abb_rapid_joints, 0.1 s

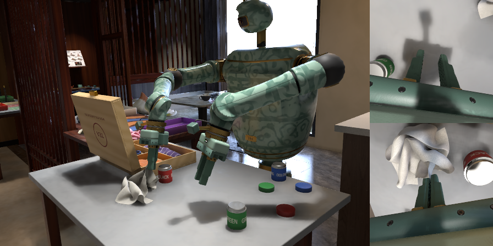R joints 98 2 -106 52 -111 75 -82, 649 -19 84, 25 7 -97, -88 -39 -26, 2. L joints 106 38 -114 85 -110 59 -167, 630 213 100, 36 -14 -92, -38 -93 -1, 27. Torso joints 289. Base. Camera 1170 835 437, -61 -77 -21, -78 63 -5
T_ROB_R: MoveAbsJ [97.6,2.4,-106.3,52.3,-111.3,74.8,-82.4], vmax, fine, tool0;
T_ROB_R: g_MoveTo 1.6;
T_ROB_L: MoveAbsJ [105.8,37.9,-114.2,84.9,-110.2,58.5,-167.2], vmax, fine, tool0;
T_ROB_L: g_MoveTo 26.9;
Set_torso [289.2];
Set_base [0.0,0.0,0.0];

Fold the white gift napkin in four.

T_ROB_R: MoveAbsJ [99.0,3.8,-106.6,54.6,-110.2,75.9,-88.1], vmax, fine, tool0;
T_ROB_R: g_MoveTo 0.0;
Set_base [-0.1,0.0,0.0];
